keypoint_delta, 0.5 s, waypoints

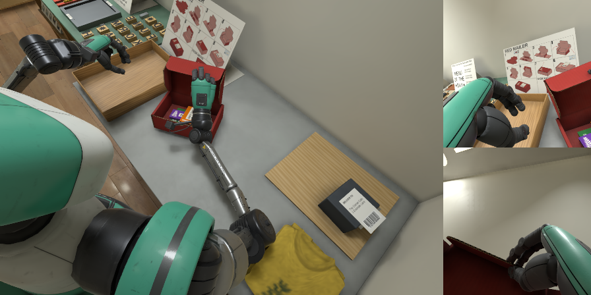R -55 528 620, -2 11 99, 5 -99 11, 0, tips 15 40 124, 25 51 124, 6 53 126, -10 43 56, -22 42 51. L -280 466 573, 33 91 27, -18 34 -92, 21, tips 15 -29 125, 24 -65 126, 7 -65 126, -10 -40 66, -21 -39 60. Base. Camera 734, 4 85 52, 100 -4 0

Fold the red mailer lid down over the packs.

R499469479497541489500534498t500498500i501503501m499502500r500500500l501499501 L501500501498502495500499504t499500500i500500500m500500500r500500500l500500500 B500500500
